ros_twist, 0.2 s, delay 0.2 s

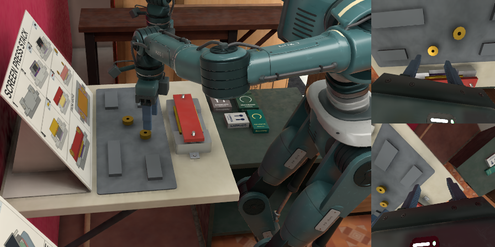R 437 -219 86, 1 0 -100, -49 -87 -1, 66. L 473 28 65, -1 1 -100, -26 -97 -1, 59. Base. Camera 529 1063 759, -12 -82 -57, -99 12 3

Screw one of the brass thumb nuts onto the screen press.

right_twist: {linear: {x: 0.000, y: 0.000, z: 0.000}, angular: {x: 0.00, y: 0.00, z: 0.00}}
right_gripper: {position: 0.066}
left_twist: {linear: {x: 0.016, y: 0.004, z: -0.005}, angular: {x: 0.00, y: 0.01, z: 0.72}}
left_gripper: {position: 0.059}
cmd_vel: {linear: {x: 0.000, y: 0.000}, angular: {z: 0.00}}
